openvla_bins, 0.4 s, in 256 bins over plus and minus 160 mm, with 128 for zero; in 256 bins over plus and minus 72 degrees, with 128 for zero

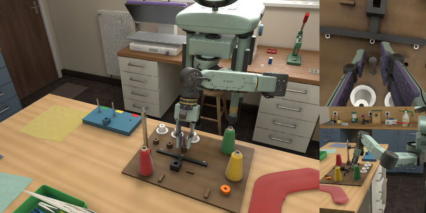R 91 136 950, -8 97 22, -95 -14 29, 24. Base. Camera 1576, -3 -85 -53

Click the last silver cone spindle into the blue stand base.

128 128 128 128 128 128 0 128 128 128
